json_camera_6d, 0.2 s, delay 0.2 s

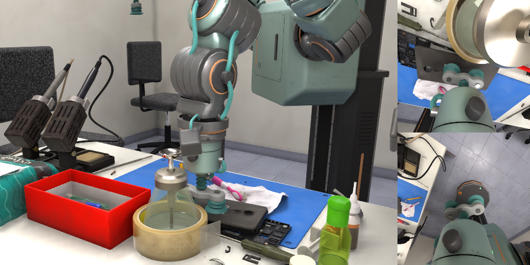R -155 -295 972, -1 97 25, -20 -24 95, 40. L 3 108 558, -2 97 25, -91 -12 40, 40. Camera 256, 1 -97 -25
{"right": {"position": [-0.155, -0.295, 0.972], "rotation": [-0.979, 0.042, -0.198, -0.202, -0.245, 0.948], "gripper": 0.040}, "left": {"position": [0.003, 0.108, 0.558], "rotation": [-0.419, 0.223, -0.880, -0.908, -0.123, 0.401], "gripper": 0.040}}

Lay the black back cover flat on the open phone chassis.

{"right": {"position": [-0.155, -0.295, 0.971], "rotation": [-0.979, 0.042, -0.198, -0.202, -0.245, 0.948], "gripper": 0.040}, "left": {"position": [0.004, 0.088, 0.554], "rotation": [-0.419, 0.223, -0.880, -0.908, -0.122, 0.401], "gripper": 0.040}}
